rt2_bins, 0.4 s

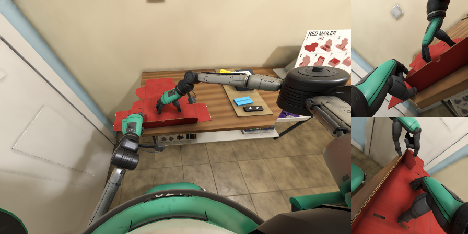R 505 -18 837, 2 0 -100, 1 100 0, 91, tips 15 -7 124, 21 101 125, 5 96 126, -13 102 122, -28 101 104. L 419 115 869, 54 1 -84, -84 -1 -54, 23, tips 15 -21 125, 14 -74 125, 6 -44 74, -10 -40 66, -21 -39 59. Base. Head -6 49. Camera 111 -7 1327, 58 -6 -81, -10 -100 1

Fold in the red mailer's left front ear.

0 128 128 128 128 128 128 19 128 128 128 128 128 128 128 130 128 128 128 128 128 128 128 128 127 128 128 128 129 195 128 128 128 129 128 128 128 128 128 128 128 128 128 128 128 128 128 128 128 128
